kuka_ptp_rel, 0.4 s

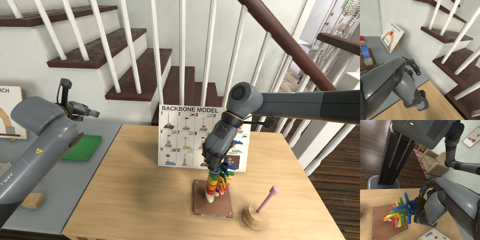R joints 96 66 -107 97 -35 72 73, 441 -97 1001, 0 1 -100, -71 70 1, 9, tips 17 28 107, 26 64 108, 6 44 72, -13 40 64. L joints 5 53 0 130 22 -79 115, 583 354 1084, 66 -39 -64, -42 -90 11, 26, tips 17 -17 108, 27 -76 110, 6 -44 75, -13 -41 66. Torso joints 657. Base. Head 3 39. Camera 136 4 1423, 77 4 -63, 5 -100 0

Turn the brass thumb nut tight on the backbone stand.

R: PTP_REL {A1 -0.13, A2 4.09, A3 -0.58, A4 3.85, A5 0.53, A6 -7.57, A7 9.03}
R: GRIP(0.0)
R: SET_thumb({thumb_x -0.2, thumb_y 3.6, thumb_z -1.6})
R: SET_index({index_x -0.1, index_y -2.9, index_z -0.5})
R: SET_middle({middle_x 0.0, middle_y 0.2, middle_z -4.7})
R: SET_ring({ring_x -0.1, ring_y 0.1, ring_z -4.2})
L: PTP_REL {A1 0.02, A2 -0.02, A3 0.00, A4 -0.19, A5 0.05, A6 0.14, A7 -0.07}
L: GRIP(26.5)
